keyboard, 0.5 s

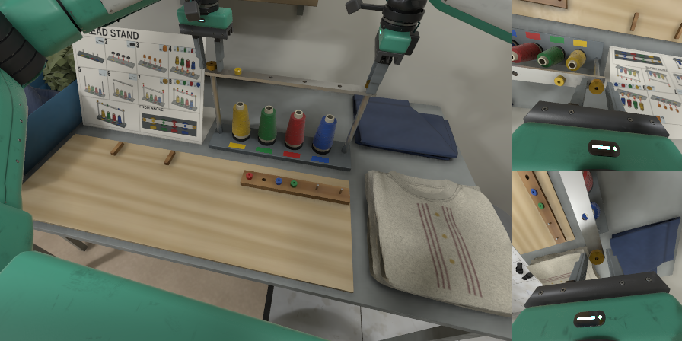R 273 296 511, -1 100 0, 31 1 95, 36. L -108 296 594, 0 100 0, -97 0 25, 36. Base. Head 15 50. Camera 537, 1 77 64, 100 -1 0

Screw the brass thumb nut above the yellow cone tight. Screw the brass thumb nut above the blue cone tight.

R> f1 q61 L> w1 q61
